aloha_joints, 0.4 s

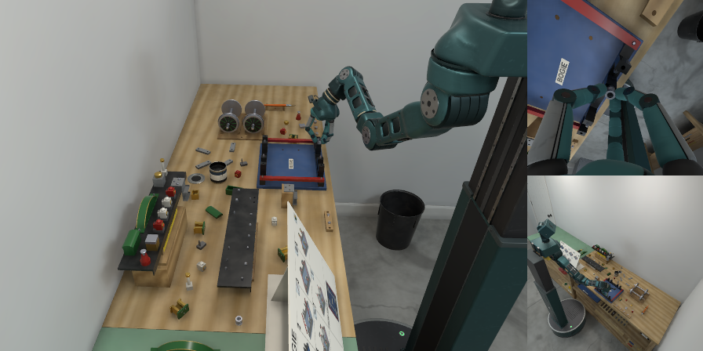R joints 77 44 68 39 -98 115, 271 -503 91, 0 1 -100, -100 2 0, 10, tips 0 -23 152, 7 4 153, -7 4 153. Torso joints 706. Base. Camera 458 806 854, 1 -81 -58, -100 -2 1
[1.338, 0.761, 1.188, 0.685, -1.710, 2.005, 0.07, 0.000, -0.023, 0.152, 0.007, 0.004, 0.153, -0.007, 0.004, 0.153, 0.706, 0.000, 0.000, 0.000]

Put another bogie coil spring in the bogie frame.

[1.341, 0.792, 1.170, 0.687, -1.721, 2.011, 0.00, 0.000, -0.020, 0.151, 0.002, 0.001, 0.151, -0.003, 0.001, 0.150, 0.706, 0.000, 0.000, 0.000]
